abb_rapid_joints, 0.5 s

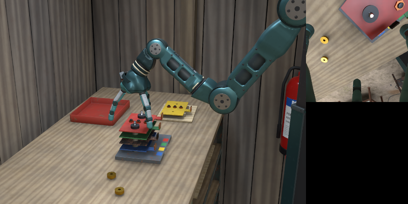R joints 49 27 102 15 -91 162, 413 -345 1025, 0 0 -100, -90 44 0, 148, tips 0 -84 153, 73 42 152, -73 42 152. Torso joints 771. Base. Camera 1003 840 1555, -45 -82 -34, -87 49 0
MoveAbsJ [49.4,27.3,101.7,14.7,-91.1,162.4], vmax, fine, tool0;
g_MoveTo 147.8;
Set_thumb [0.0,-84.4,152.7];
Set_index [72.9,42.1,152.1];
Set_middle [-72.8,42.0,152.1];
Set_torso [771.0];
Set_base [0.0,0.0,0.0];

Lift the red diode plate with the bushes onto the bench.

MoveAbsJ [58.0,28.8,98.8,14.3,-89.7,162.3], vmax, fine, tool0;
Set_thumb [0.0,-84.3,152.8];
Set_index [73.0,41.9,152.2];
Set_middle [-72.8,41.8,152.2];
